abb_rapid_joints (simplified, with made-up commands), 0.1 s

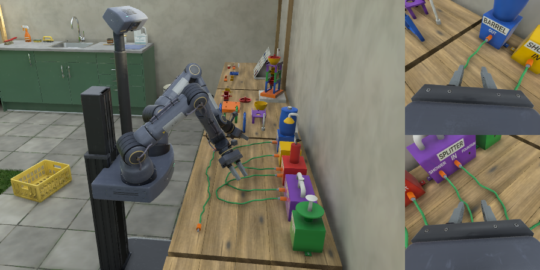R joints -35 63 3 96 96 -63 139, 518 -17 97, 57 -44 -69, -61 -79 -1, 40. L joints 49 44 30 114 32 -52 130, 522 451 94, 64 50 -59, 62 -79 0, 40. Torso joints 528. Base. Camera 518 -1504 944, -11 91 -40, 99 12 0
T_ROB_R: MoveAbsJ [-34.7,63.3,3.1,96.1,95.5,-62.8,138.7], v10, fine, tool0;
T_ROB_R: g_MoveTo 40.2;
T_ROB_L: MoveAbsJ [49.4,43.9,29.9,114.1,32.1,-52.4,129.5], v10, fine, tool0;
T_ROB_L: g_MoveTo 40.3;
Set_torso [527.7];
Set_base [0.0,0.0,0.0];

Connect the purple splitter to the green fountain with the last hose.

T_ROB_R: MoveAbsJ [-33.6,59.3,1.6,103.1,101.0,-64.7,145.5], v400, fine, tool0;
T_ROB_L: MoveAbsJ [46.0,45.4,30.8,120.0,39.4,-67.0,136.0], v300, fine, tool0;
Set_base [0.1,-0.1,0.0];
